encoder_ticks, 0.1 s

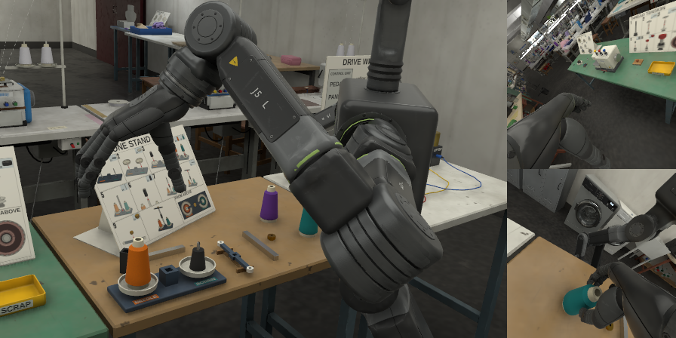R joints 88 108 -123 111 -71 80 49, 103 -454 89, 0 0 -100, -58 81 0, 43, tips 15 17 125, 23 75 125, 6 75 126, -9 40 66, -21 39 60. L joints 115 90 -74 120 84 -100 43, 330 432 453, 0 -1 -100, -96 -29 0, 96, tips 15 12 123, 21 -106 124, 4 -106 125, -13 -107 122, -28 -104 102. Torso joints 376. Base. Camera 93 1070 711, 12 -94 -32, -99 -15 7
3055,3279,647,3313,1237,2953,2605,43,15,17,125,23,75,125,6,75,126,-9,40,66,-21,39,60,3355,3077,1210,3419,3006,914,2539,96,15,12,123,21,-106,124,4,-106,125,-13,-107,122,-28,-104,102,376,0,0,2048

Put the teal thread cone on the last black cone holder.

3055,3279,647,3313,1237,2954,2605,25,15,25,124,23,71,125,6,69,124,-9,40,65,-21,39,59,3355,3077,1210,3419,3006,914,2539,96,15,12,123,21,-106,124,4,-106,125,-13,-107,122,-28,-104,102,376,0,0,2048
